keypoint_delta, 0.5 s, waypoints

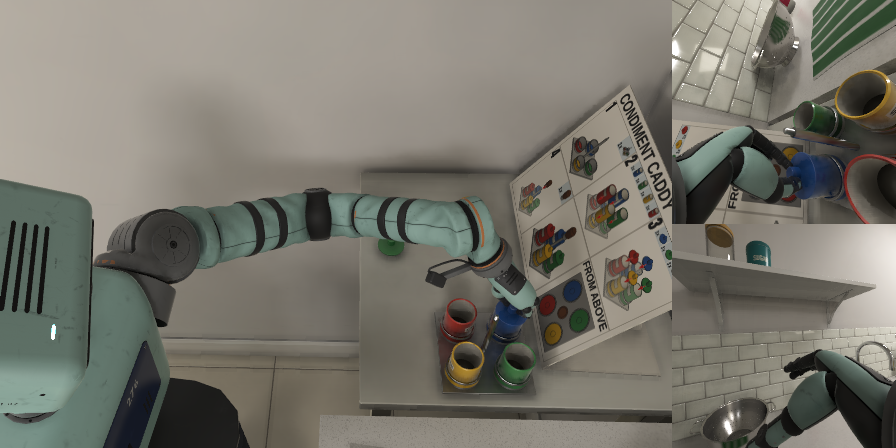R 70 527 -28, 74 51 44, 65 -37 -67, 81, tips 13 -10 103, 18 89 104, 3 89 105. L 273 785 463, 23 94 25, -74 0 68, 4, tips 13 -27 104, 14 -51 105, 6 -38 53. Base. Camera 874, -1 77 63, 100 2 0

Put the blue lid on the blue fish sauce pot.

R500500500 L500469522493501505502501499t500504500i500497500m500500502 B500500500
